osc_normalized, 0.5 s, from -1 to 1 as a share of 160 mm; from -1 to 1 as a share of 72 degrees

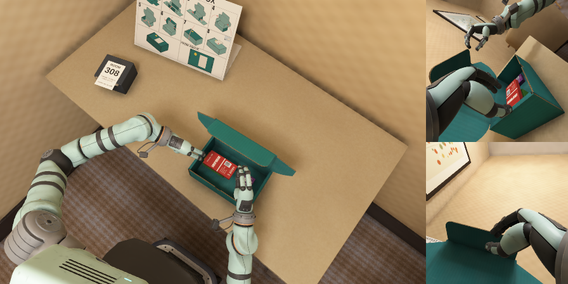R 494 -47 242, 76 63 -17, 30 -11 95, 18, tips 12 24 104, 18 54 106, 6 54 104. L 489 118 125, 24 -37 -90, -14 90 -41, 37, tips 13 -14 105, 18 -64 105, 3 -64 105. Base. Camera 235 -139 1144, 30 21 -93, 56 -83 -1

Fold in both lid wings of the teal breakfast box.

[0.032, -0.357, -0.090, 0.262, 0.399, -0.076, 0.09, 0.000, -0.011, -0.001, 0.000, -0.004, 0.010, -0.011, 0.012, -0.001, 0.097, 0.170, 0.099, -0.281, 0.292, 0.212, 0.10, 0.000, 0.000, 0.000, 0.000, 0.000, 0.000, 0.000, 0.000, 0.000, 0.000, 0.000, 0.000]
